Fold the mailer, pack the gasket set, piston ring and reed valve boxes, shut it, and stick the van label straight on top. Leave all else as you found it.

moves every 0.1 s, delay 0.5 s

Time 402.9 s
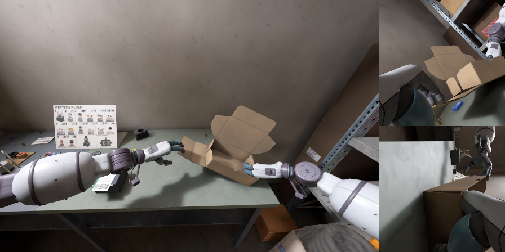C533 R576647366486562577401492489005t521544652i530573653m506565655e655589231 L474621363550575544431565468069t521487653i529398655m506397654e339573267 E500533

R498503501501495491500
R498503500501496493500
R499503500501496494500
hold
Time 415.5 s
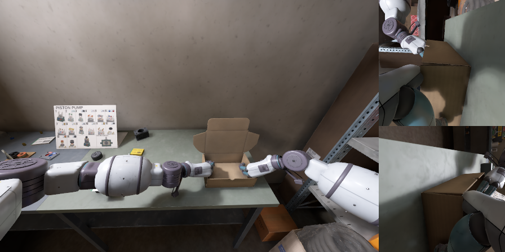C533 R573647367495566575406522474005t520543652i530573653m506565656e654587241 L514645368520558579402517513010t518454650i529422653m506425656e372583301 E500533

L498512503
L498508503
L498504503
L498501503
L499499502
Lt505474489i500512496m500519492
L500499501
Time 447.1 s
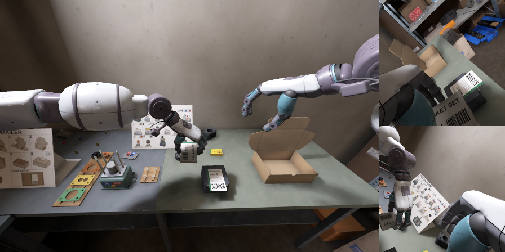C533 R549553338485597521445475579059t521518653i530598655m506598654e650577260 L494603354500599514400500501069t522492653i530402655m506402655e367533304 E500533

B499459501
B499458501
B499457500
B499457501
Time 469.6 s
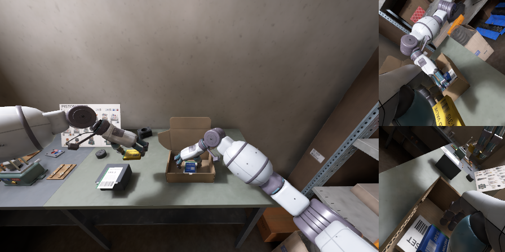C533 R491647369496598518400496499093t521498653i530611655m506611655e597620287 L427610358504595531400503502074t520497653i530401654m506402655e331545258 E500533

Rt500503500
R500490500
R500471499t500502500
R500455498
R501450497
R509452494500500500500
R522456489502500500500
R536461485503500500500
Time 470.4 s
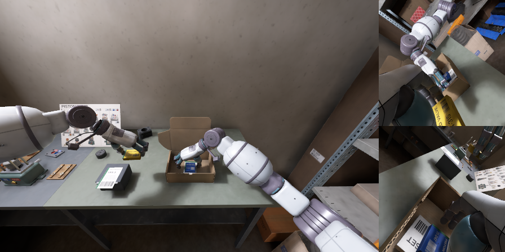C533 R491645369496598518400496499088t521503653i530612655m506612655e597619289 L427610358504595531400503502074t520497653i530401654m506402655e331545258 E500533

R544463483503500501500
R547465485503499501500 L512499499
R548466488502498502500 L532498499
R550467493501497502500 L550498499e515495530
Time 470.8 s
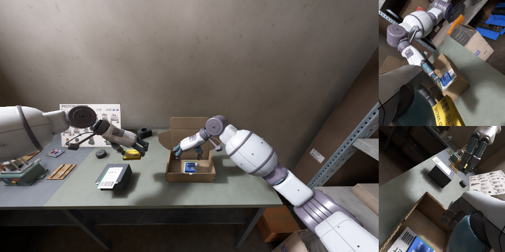C533 R493625367496598518400496499088t521504653i530612655m506612655e602612292 L427610358504595531400503502074t520497653i530401654m506402655e331545258 E500533

R552467498500496503500 L557498500e518493534
R553467500499496504500 L557498500e520493535
R552466501499496504500 L556497499e523493536
R551468501499496504500 L554498498e525493536
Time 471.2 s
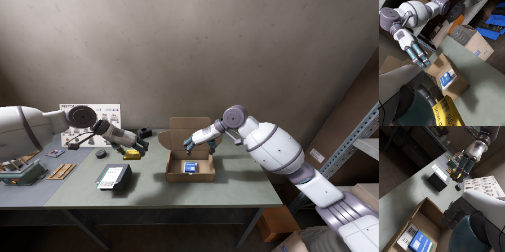C533 R510610361494597524400495498088t521504653i530612655m506612655e616606285 L430610358504595531400504502074t520497653i530401654m506402655e332545261 E500533

R551466501499495504500 L554497499501500500500e527493536
R541474501499496503500 L555499498e530494537
R522487501 L556499499e531494536
R505497501 L556497500e534493536
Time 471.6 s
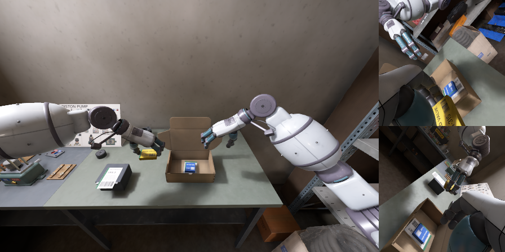C533 R530597360489596524401490493088t521504653i530612655m506612655e628599278 L452609358504595530400503502074t520497653i530401654m506402655e340542275 E500533

L554497500e535493534
R499501500 L543498499e528494526
L523498499
hold
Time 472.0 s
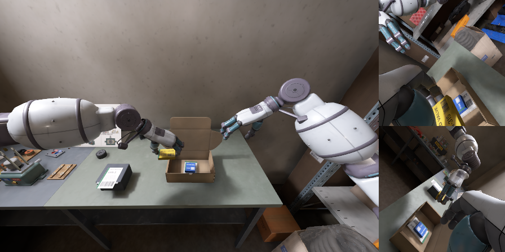C533 R548585360482596523402485487088t521504653i530612655m506612655e634593275 L474608357503595530400503501074t520497653i530401654m506402655e352539291 E500533

hold
hold
L501514509497500499500
L503527519494500500500
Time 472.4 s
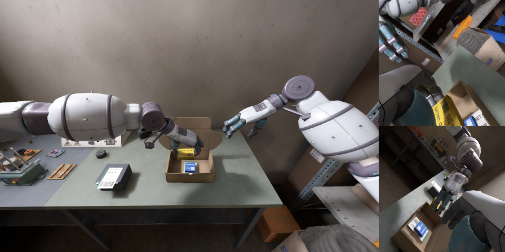C533 R548585360483596522402485487088t521504653i530612655m506612655e634593275 L494607357503595531400503502074t520497653i530401654m506402655e363536301 E500533

L504537525492500500500
L504534525493500500500e518521514
L503534521494500500500e516520512
L502532516496500500500e513519509
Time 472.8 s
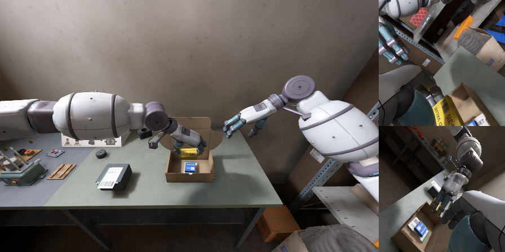C533 R549585360483596522402485487088t521504653i530612655m506612655e634593275 L494608357504595531400503502074t520497653i530401654m506402655e364538302 E500533

L501532509e510519506
L500529505499500500500e506515503
L500529502500500500500e505514502
L500529501e505516502
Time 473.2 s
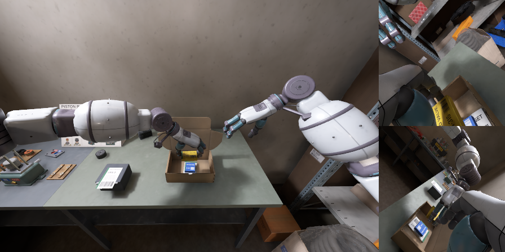C533 R548585360483596522402485487088t521504653i530612655m506612655e634593275 L495621366504598520400504501074t520497653i530401654m506402655e371547307 E500533

L500523501e503512501
L500517500e502508501
L499509500
hold
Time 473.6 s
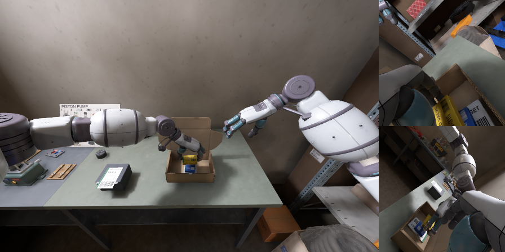C533 R548585360483596522402485487088t521504653i530612655m506612655e634593275 L496634370504598517400504501074t520497653i530401654m506402655e374554309 E500533

hold
L500501500
hold
Lt500493501i500504500m500502500
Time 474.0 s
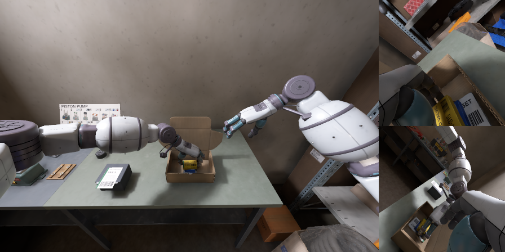C533 R548585360483596522402485487088t521504653i530612655m506612655e634593275 L496643370504598517400504501074t520497653i530402654m506402655e375557309 E500533

Lt500499500i500500501m500501500
Lt500501500i500499500m500499500
Lm500499500
Lt500501500i500499499m500499500
Li500499500m500499500
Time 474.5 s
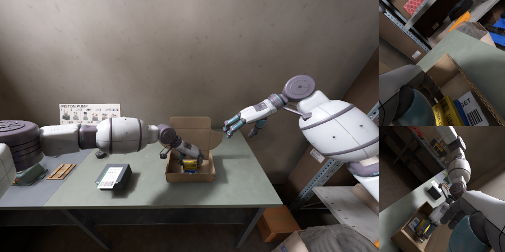C533 R548585360483596522402485487088t521504653i530612655m506612655e634593275 L496643370504598518400504501077t520498653i530400655m506402655e375557309 E500533

Lt500504500i500495500m500494500
Lt501507500i500486500m500487499
Lt501509500i500484500m500483499
Lt501508500i500486500m500484500
Lt501504500
Lt501500500m500496500
L500490500i500499500
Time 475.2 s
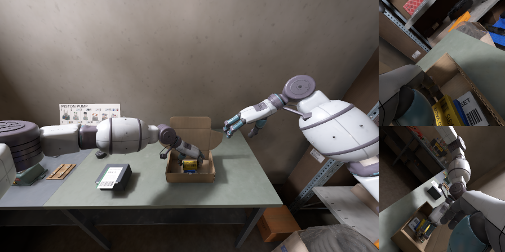C533 R548585360483596522402485487088t521504653i530612655m506612655e634593275 L496643370504598517400504501088t520503653i530394655m506395655e375557309 E500533

L500473499t500498500
L499457498t500498500e493477497
L497452496t500497500e492474496
L489454493501500500500t500497500e484475490
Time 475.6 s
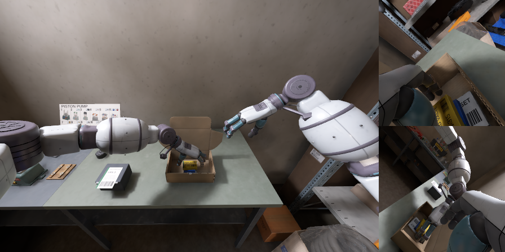C533 R548585360483596522402485487088t521504653i530612655m506612655e634593275 L496643370504598517400504501110t521510653i530380655m505379655e375557309 E500533

L476460487502500500500e473479481
L463464484503500500500e464482472
L457465483503500499500e462485467
L455466485503501499500
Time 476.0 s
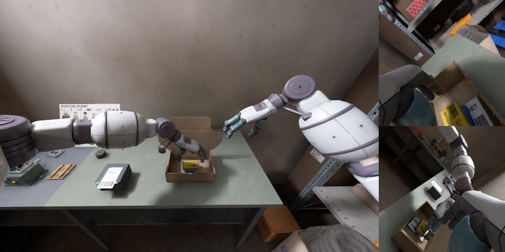C533 R548585360483596522402485487088t521504653i530612655m506612655e634593275 L495629369504598518400504501107t521507653i530379655m505380654e372550308 E500533

L453468488502502498500
L452469494500503497500
L451470498499504496500e471499465
L450469501499505496500e475498468
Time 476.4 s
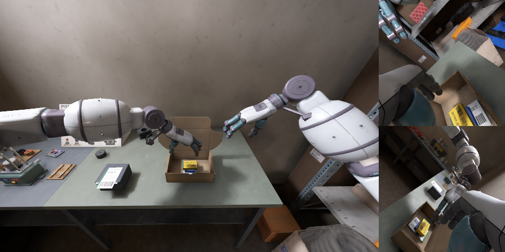C533 R548585360483596522402485487088t521504653i530612655m506612655e634593275 L483613363504597522400504501105t521505653i530379655m505379654e359542298 E500533

L450469501499505496500e477499468
L450470501499504496500e481502472
L450469502499504496500e483499473
L460478501499504497500e488499480
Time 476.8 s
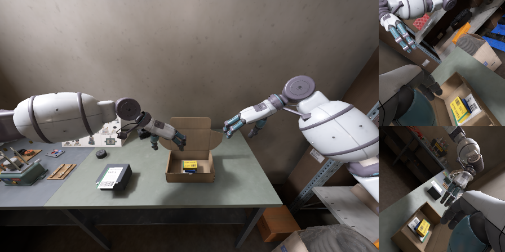C533 R548585360483596522402485487088t521504653i530612655m506612655e634593275 L464601360509597524400508505105t521505653i530379655m505379654e345542283 E500533

L479486502e495499491
L494497501
hold
hold
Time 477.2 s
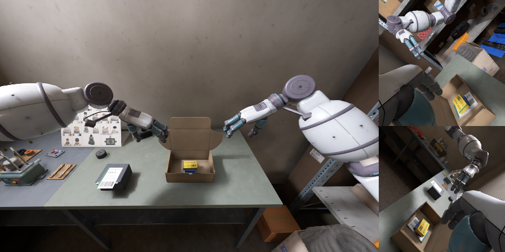C533 R548585360483596522402485487088t521504653i530612655m506612655e634593275 L444588360516596523402514511105t521505653i530379655m505379654e337541271 E500533

hold
hold
R497506509500493498500t500503500i500498500m500497500 L503506509500507502500t500496500i500504500m500504500
R494513518499485496500t500507500i500494500m500493500 L506513519499515504500t500492500i500507500m500507500
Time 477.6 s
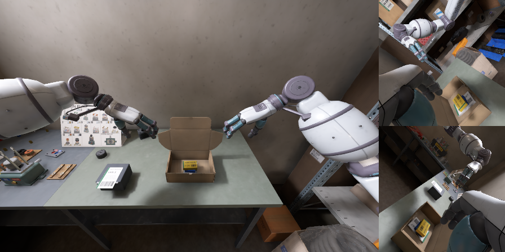C533 R548585360483596522402485487088t521504653i530612655m506612655e634593275 L439585360518596522402515514105t521505653i530379655m505379654e336542268 E500533

R492518526499480495500t500510500i500491500m500490500 L509519527499519505500t500489500i500510500m500510500
R492519527499480494500t500511500i500490500m500489500 L508520528499520506500t500489500i500510500m500511500e531502543
R491517525500481494500t500511500i500489500m500489500 L508517525500520506500t500489500i500511500m500511500e533500542
R491515521500481494500t500510500i500490500m500494500e477483531 L508514522500519506500t500489500i500511500m500511500e534499539
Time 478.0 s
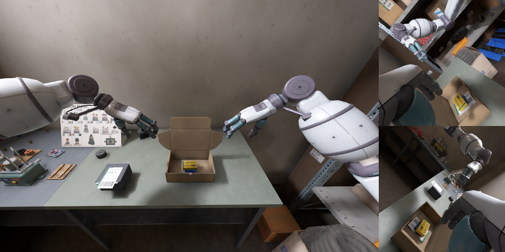C533 R548586361483596522402486484087t521504653i530611655m506611655e633593277 L439585362517596522402514516103t521504653i530380655m505380654e337542271 E500533

R491515521500481494500t500502500i500495500m500494500e483473529 L508514522500519506500t500489500i500511500m500511500
R492515523500481494500t500502500i500496500e486466528 L508516523500519506500t500490500i500511500m500511500
R492517524500481494500t500498500i500499500m500499500e483466527 L508517525500519506500t500493500i500505500m500505500
R490518523500482494500t500506499i500494499m500498499e480467526 L510518524499518506500t500498500i500504500m500504500
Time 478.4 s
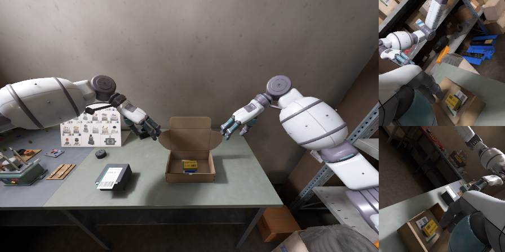C533 R545593370484597516409493458063t522516653i530600655m506599655e621592289 L442593371516597516410508542077t522491653i530393655m506393654e348543286 E500533

R482518520500485495500t500501500i500499500m500500499e476474525 L518519521500516506500t500498500
R473520515500489496500t500501500m500499500e472488522 L527521515500512505500t500497500i500505500m500502500
R468520508501495498500t500500501e476501515 L532521509501505503500t499500500i500501500
R469516504502502499500t500501500i500501500 L531516504501498501500t500499500
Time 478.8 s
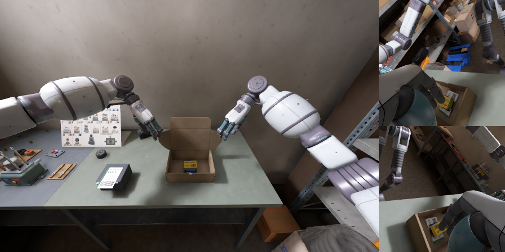C533 R542599379488599512424499435053t522520653i530593655m506593655e614580302 L445599380513598513424502565053t522479653i530406655m506406654e363544301 E500533

R479509500502510500500 L521510500502490500500i500498500
R490504497503516501500 L511504497503484499500
R498500496503520502500 L503500497503480499500
R498499496503521502500 L501500496503479499500m500499500e475497484
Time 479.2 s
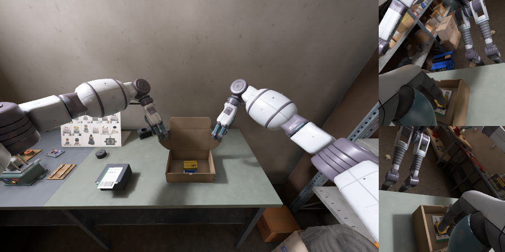C533 R532607386492599510435502424050t521522653i530592655m506593655e604574310 L455607387509599510436498577048t521477653i530409655m506408654e378546312 E500533

R498500497503521502500 L502500496503479499500e476495484
R498501496503520501500e518512484 L502500496503480499500e477495484
R498499495502520501500e517510483 L502500495502480499500e479496484
R497500493502520501500 L502500494502480499500e480495484
